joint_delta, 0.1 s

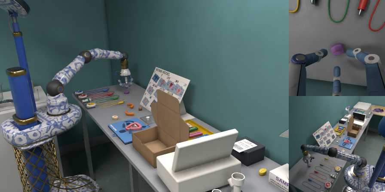R joints -17 58 -36 53 31 77 -68, 676 18 957, 0 0 -100, 56 83 0, 50, tips 0 -33 147, 28 17 147, -28 17 147. Torso joints 540. Base. Camera -684 -1743 1657, 62 71 -34, 74 -67 -5

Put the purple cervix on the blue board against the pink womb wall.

R498504505515503478497501t500501500i500500500m500500500 B500500500
